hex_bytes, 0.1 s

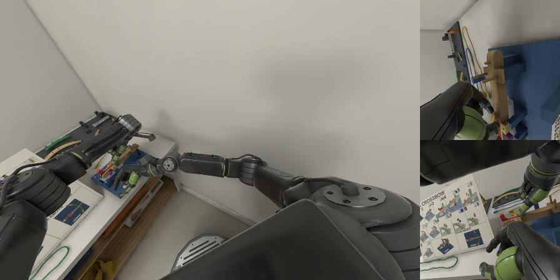R -334 510 199, -55 44 -71, -79 -2 61, 10, tips 15 29 124, 15 64 126, 7 43 74, -10 40 66, -21 39 60. L -430 533 344, -42 65 -63, 58 -35 -74, 7, tips 15 -31 124, 15 -62 125, 6 -44 74, -10 -40 66, -21 -39 60. Base. Head -24 49. Camera 625, 0 75 66, 100 0 0

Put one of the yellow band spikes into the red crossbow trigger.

800800800800800800E6F800800800800800800800800800800800800800800800800800800800800800F828017B87F980882D801800800800800800800800800800800800800800800
